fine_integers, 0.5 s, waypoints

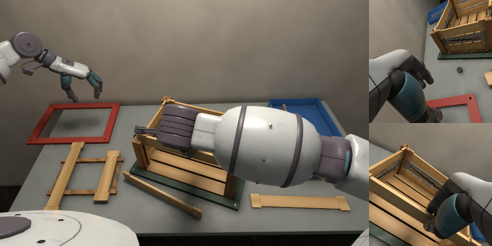R 612 -12 194, 1 -1 -100, 100 3 1, 3, tips 21 45 153, 29 68 154, 6 67 154. L 724 466 202, 0 0 -100, -64 77 0, 60, tips 22 -18 154, 30 -98 155, 6 -98 155. Base. Camera 191 -175 764, 65 28 -71, 36 -93 -3
61222,-1201,19445,21762,22451,-64,257,2135,4459,15273,2923,6788,15443,644,6724,15444,72409,46554,20168,10607,-29532,26,5982,2160,-1752,15351,3027,-9751,15465,554,-9798,15488,0,0,0

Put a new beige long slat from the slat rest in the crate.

61153,-1193,11610,21756,22437,211,46,2241,6048,14767,2898,5695,15024,607,6178,15226,72408,46550,20167,10606,-29532,25,6020,2166,-1761,15352,3025,-9766,15466,555,-9800,15484,-7,2,1
